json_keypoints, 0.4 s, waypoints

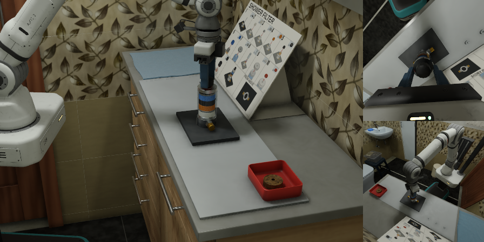R 659 0 1024, 1 0 -100, 26 96 0, 50. Base. Camera 705 -1374 1604, -8 88 -46, 100 9 0
{"arm": {"points": [658.5, 0.3, 1143.6, 649.9, -33.7, 1023.6, 668.5, 33.8, 1023.6]}, "base": [0.0, 0.0, 0.000]}

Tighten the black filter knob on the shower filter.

{"arm": {"points": [658.5, 0.5, 1144.6, 653.4, -21.1, 1024.6, 665.0, 21.5, 1024.6]}, "base": [0.1, 0.0, 0.000]}
